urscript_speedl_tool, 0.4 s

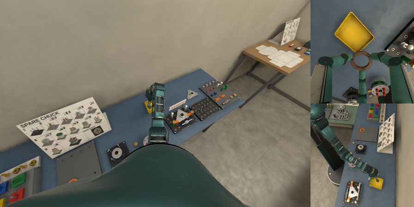R -22 693 493, 0 100 0, 58 0 -82, 53, tips 0 -37 152, 29 17 152, -30 17 152. Base. Head 8 54. Camera 836, 0 81 58, 100 0 0

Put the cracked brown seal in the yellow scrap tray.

speedl(in_tool([0.039, -0.122, 0.061, 0.00, 0.00, -0.27]), a=5)
rq_move(190)
set_thumb([0.000, 0.000, 0.000])
set_index([0.000, 0.000, 0.000])
set_middle([0.000, 0.000, 0.000])
set_base([0.000, 0.000, 0.000])
set_head([0.00, 0.00])
